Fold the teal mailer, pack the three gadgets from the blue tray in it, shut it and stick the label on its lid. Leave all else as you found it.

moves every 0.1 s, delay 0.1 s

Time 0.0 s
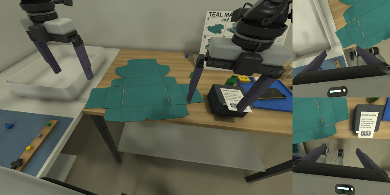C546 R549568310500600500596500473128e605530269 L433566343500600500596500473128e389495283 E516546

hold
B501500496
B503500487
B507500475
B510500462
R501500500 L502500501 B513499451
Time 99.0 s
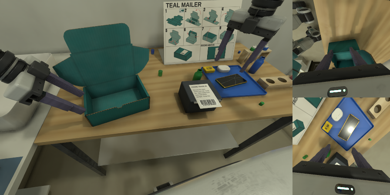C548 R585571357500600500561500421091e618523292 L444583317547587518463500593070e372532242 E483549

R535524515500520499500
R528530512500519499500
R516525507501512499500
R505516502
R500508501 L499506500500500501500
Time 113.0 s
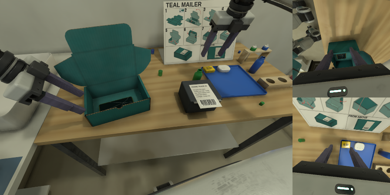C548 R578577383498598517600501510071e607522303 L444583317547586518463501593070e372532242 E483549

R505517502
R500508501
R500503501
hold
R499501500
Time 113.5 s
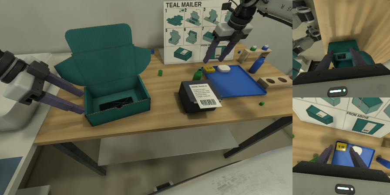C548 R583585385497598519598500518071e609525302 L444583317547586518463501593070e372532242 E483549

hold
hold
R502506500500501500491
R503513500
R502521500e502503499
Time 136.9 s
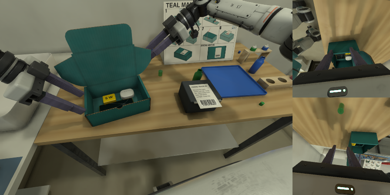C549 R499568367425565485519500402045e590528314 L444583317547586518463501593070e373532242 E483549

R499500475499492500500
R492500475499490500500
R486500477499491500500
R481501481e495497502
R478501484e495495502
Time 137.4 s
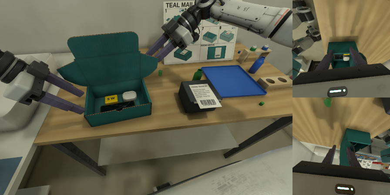C549 R497568354428565476531500405044e594529313 L444583317547586518463501593070e372532242 E483549

R477501486
R477501488
R476501490
R477500492500500501485
R482501494
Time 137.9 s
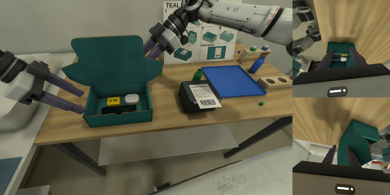C549 R486569347428565475532500405044e590527314 L444583317547586518463501593070e372532242 E483549

R487501495500500500472
R491501498
R494501501499500500460
R497501506499501501479
R498500507
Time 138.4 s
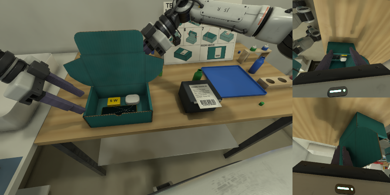C548 R479569346428565475533500406000e586527316 L444583317547586518463501593070e372532242 E483549

R498500508500500500500
R497500508
hold
R499500502
hold
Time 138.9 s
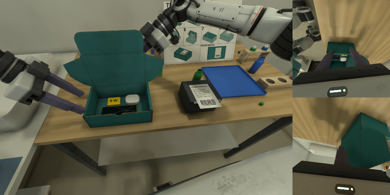C549 R478569349428564475533499405000e584528317 L444583317547586518463501593070e372532242 E483549

R500501501
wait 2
L499497499
L499485500500500501460
L497467504503498498460
L493455506504496495460
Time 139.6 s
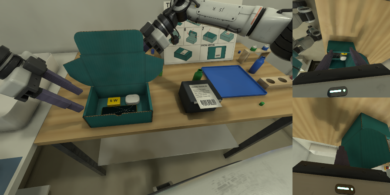C549 R478569349428564475532499405000e584528317 L443578317547586518463501593070e373531242 E483549

L491450507504495493500
L492450508504494492500
R500500500 L492451509505494492460
L491453512505494492470
L491462523504495492500e504490506
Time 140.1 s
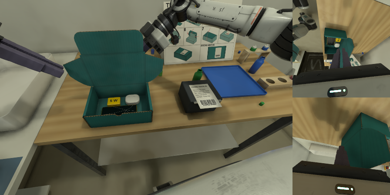C549 R478569349428564475532500405000e584528317 L439551322556577531453499588000e371526237 E483549

L491473536504495492500
L491482545504494492500
L495489545504495492500
L513495533503501495500
L531500519502508499500
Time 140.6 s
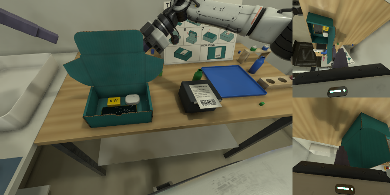C549 R478569349428565475532500405000e584527317 L435538342564565541445501584000e376524246 E483549

L540501513501510500500
L541501512500510500500
L540501512500511500500
L537501511500511500500
L523500507501506500500
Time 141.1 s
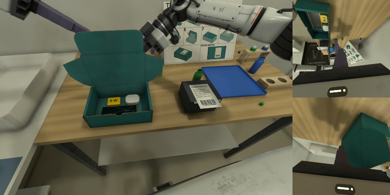C549 R478569349428565475532500405000e584527317 L457539349571565527464501593000e388523263 E483549

hold
hold
hold
hold
hold
L500500499
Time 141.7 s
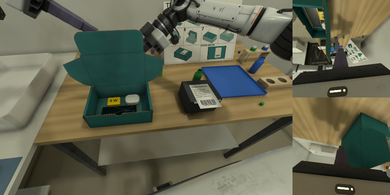C549 R478569349428564475532500405000e584527317 L461539351572565525467500594000e393523267 E483549

L500499499
hold
hold
hold
R508500505500503500540 L479500496
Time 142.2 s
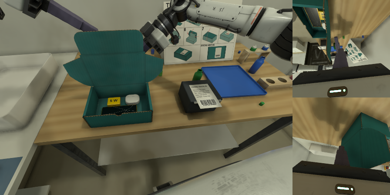C549 R478569349428564475532500405000e584528317 L461538350572565525467500594000e392523266 E483549

R516500510500506500540 L459500492499501501500e488497488
R519499511501507500540 L454501487499503504500
R519500509501506500539 L460501481499505506540
R520500507500506500500 L476503468498505507540
R520500505499507500500e519497490 L492505457498504507540
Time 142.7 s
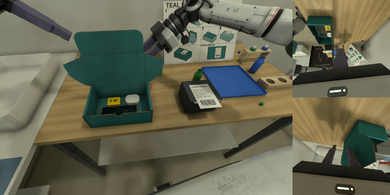C549 R487569354425565483522500402045e591528314 L441539343569570521471500596000e387521261 E483549

R521500503500507500500e521497488 L500505452498505507540
R522500501500506500500e521498487 L502506452498505507540
R522500501500506500500e520500487 L503513456498505507540
R521500502500507500500 L504521462498505507532
R521500502500507500500 L506533479497505507500
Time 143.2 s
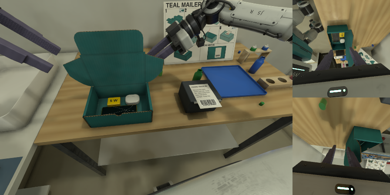C549 R499568355424564493509500400045e602527307 L441544318560579514480498598078e376522246 E483549

R521500501500506500500 L508544495497505506500
R521501502500506499500 L508548502498505506500
R520501501499506499500 L507548503498505506500
R512500500500504500500 L507547503499504505500e503510507
R504500500500501500500 L507545504
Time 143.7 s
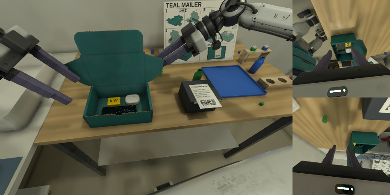C548 R510569356424565503497500400045e612528300 L445568315551586505489500599080e376528247 E483549

L504534504500500501500
L501522503
L500513501
L499510500
L500509500
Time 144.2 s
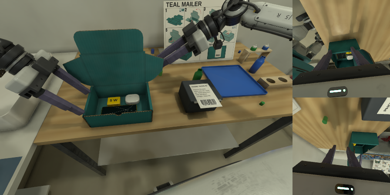C549 R511568356424565503497500400045e613528299 L447582317550587505489500599080e376533249 E483549

L499511500
L499512500
hold
hold
hold
hold
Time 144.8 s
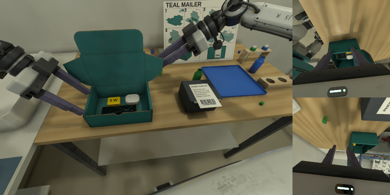C548 R511568356424565503497500400045e613528299 L447582317551586505489500599080e376534249 E483549

R499500502
hold
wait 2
R500501497 L499513500498500502500
R500501493
R502501488
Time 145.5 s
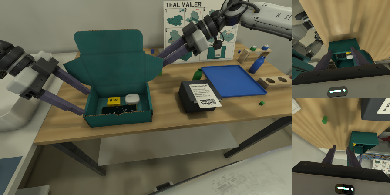C548 R510568355424565503497500400045e613528299 L447582317552585505490500599080e376534249 E483549

R503501483
R499501479500496500500e507497492 L499513500497500503500
R493501478499492500500
R486501480499491500500 L499513500
R481501481499492500500
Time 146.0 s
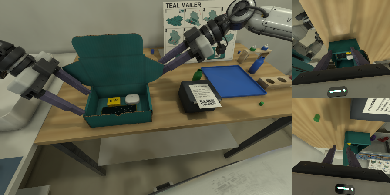C548 R510569346424565499502501400044e616528295 L446583317551586505490500599079e376534249 E483549

R477500486499495500500
R475500491
R474501494
R475501495
R476501497
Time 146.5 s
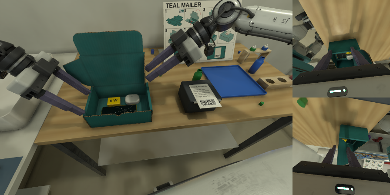C548 R498568338424565493510500400045e611527301 L446583317551586505490500599079e376534249 E483549

R477501499500500501485
R482501500
R488501501500500500471
R492501502
R495501502500500500491
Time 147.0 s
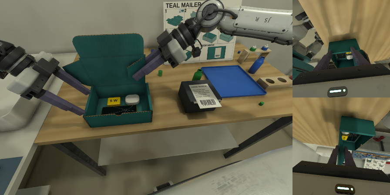C548 R488568337424565493510500400017e605525306 L447583317551586505490500599079e376534249 E483549

R497501505500500500492
R498502505499500500494
R497502506498500500495
R497502507499500500495
R498502506500500500495
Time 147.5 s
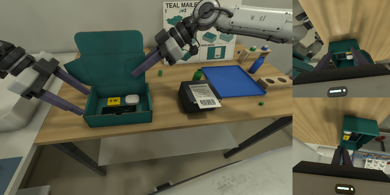C548 R487568340424565493510500400010e603526307 L446583317551586505490500600079e376534249 E483549

hold
R498502503500501500500
hold
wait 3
L499503499
L499492500498499501460
